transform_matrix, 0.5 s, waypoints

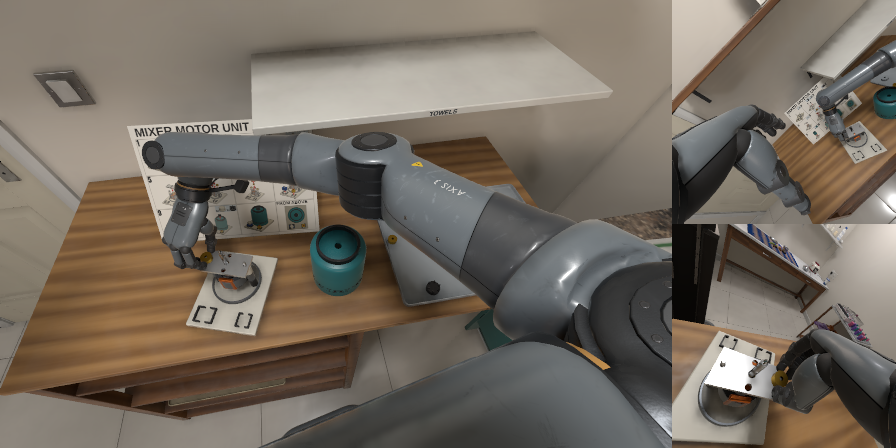R 527 128 1028, 0 -1 -100, -71 71 -1, 20, tips 16 28 122, 25 66 124, 6 63 123, -13 40 65. L 391 328 1487, 0 1 -100, -94 35 0, 96, tips 17 13 122, 29 -106 123, 6 -107 125, -18 -107 121. Base. Head -20 54. Camera 120 -25 1590, 56 -20 -80, -34 -94 0
right matrix: -0.708 -0.706 0.002 0.527 -0.706 0.708 -0.005 0.128 0.003 -0.005 -1.000 1.028; gripper: 0.020; thumb: 0.016 0.028 0.122; index: 0.025 0.066 0.124; middle: 0.006 0.063 0.123; ring: -0.013 0.040 0.065
left matrix: -0.345 -0.939 0.001 0.391 -0.939 0.345 0.007 0.328 -0.007 0.002 -1.000 1.487; gripper: 0.096; thumb: 0.017 0.013 0.122; index: 0.029 -0.106 0.123; middle: 0.006 -0.107 0.125; ring: -0.018 -0.107 0.121
base: 0.000 0.000 0.000
head: -0.343 0.935

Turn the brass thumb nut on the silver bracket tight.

right matrix: -0.991 -0.136 -0.002 0.526 -0.136 0.991 0.002 0.128 0.002 0.003 -1.000 1.027; gripper: 0.021; thumb: 0.016 0.027 0.122; index: 0.025 0.067 0.124; ring: -0.013 0.040 0.064
left matrix: -0.345 -0.939 0.001 0.390 -0.939 0.345 0.007 0.328 -0.007 0.001 -1.000 1.487
